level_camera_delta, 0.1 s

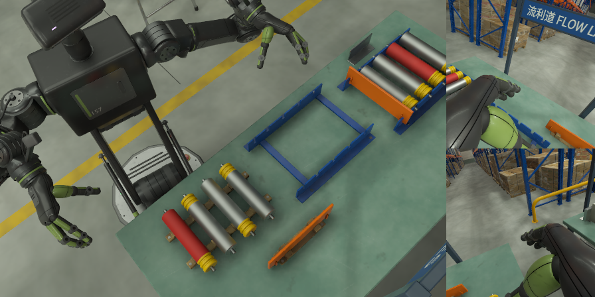R -368 816 278, 74 67 -6, 0 -9 -100, 96, tips 15 -12 123, 21 106 124, 4 106 125, -13 107 122, -28 104 102. L 80 849 701, 5 62 -78, -100 8 0, 96, tips 15 12 123, 21 -106 124, 4 -106 125, -13 -107 122, -28 -104 102. Base. Camera 1240, -8 88 46, 100 9 0

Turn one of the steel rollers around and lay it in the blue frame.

R493501497500500500500 L493497497500500499500 B500498502
